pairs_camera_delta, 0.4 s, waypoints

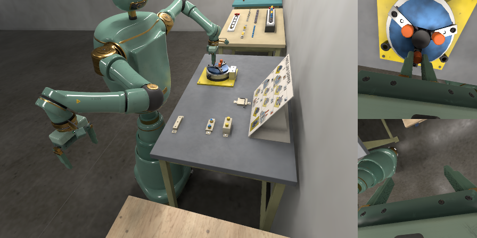R -331 114 757, 10 77 63, -44 60 -67, 110. L 242 -401 1539, 10 77 63, -32 63 -71, 18. Base. Camera 805, -10 -77 -63

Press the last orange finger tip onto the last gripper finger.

R: position x=+0 y=+0 z=-1 | L: position x=+0 y=+0 z=+0 rotation rx=-0.1 ry=+0.2 rz=+0.4 grip=+11 | base forward=+1 left=+0 turn_left=+0.0
